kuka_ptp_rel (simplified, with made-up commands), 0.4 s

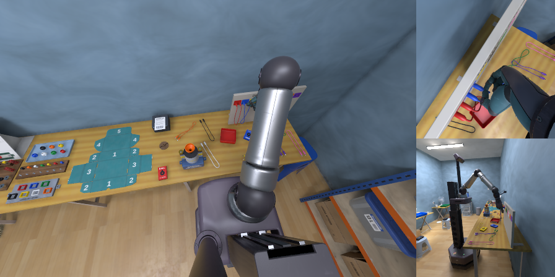R joints 16 51 -12 80 27 37 47, 632 -184 223, 22 60 -77, 18 -80 -57, 0, tips 18 39 106, 19 50 108, 7 46 62, -10 44 56, -22 42 51. Torso joints 791. Base. Camera 8 146 901, 51 -5 -86, -10 -99 0

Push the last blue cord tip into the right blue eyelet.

PTP_REL {A1 0.15, A2 -0.11, A3 0.17, A4 0.11, A5 0.02, A6 0.28, A7 -0.12}
SET_thumb({thumb_x 1.8, thumb_y 7.2, thumb_z -9.2})
SET_index({index_x 2.0, index_y -5.4, index_z -9.3})
